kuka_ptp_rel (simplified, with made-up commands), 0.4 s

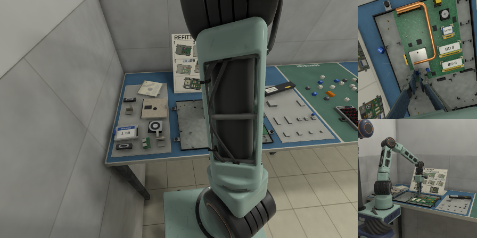R joints -27 25 -49 113 24 53 56, 448 -106 897, 0 0 -100, -100 1 0, 10. Torso joints 270. Base. Head -6 52. Camera -6 128 1399, 61 -6 -79, -10 -99 0

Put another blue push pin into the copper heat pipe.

PTP_REL {A1 0.66, A2 0.64, A3 0.67, A4 0.54, A5 0.97, A6 -1.22, A7 -0.83}
GRIP(0.2)
